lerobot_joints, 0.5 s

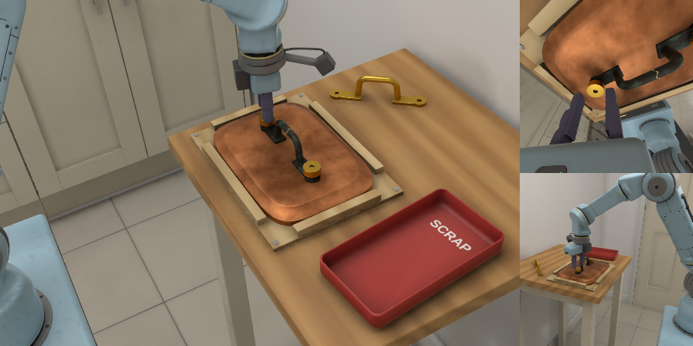R joints -31 29 -37 101 1 67 165, 548 33 69, 0 -1 -100, -30 -95 1, 33. Torso joints 373. Camera 198 -744 709, 29 69 -67, 89 -45 -8
{"j1.pos": -30.7, "j2.pos": 28.7, "j3.pos": -37.3, "j4.pos": 101.1, "j5.pos": 1.5, "j6.pos": 67.0, "j7.pos": 165.2, "grip.pos": 45, "t1.pos": 373.3}

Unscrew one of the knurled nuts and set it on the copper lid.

{"j1.pos": -33.3, "j2.pos": 30.8, "j3.pos": -40.9, "j4.pos": 102.3, "j5.pos": 5.7, "j6.pos": 65.3, "j7.pos": 162.8, "grip.pos": 45, "t1.pos": 373.9}
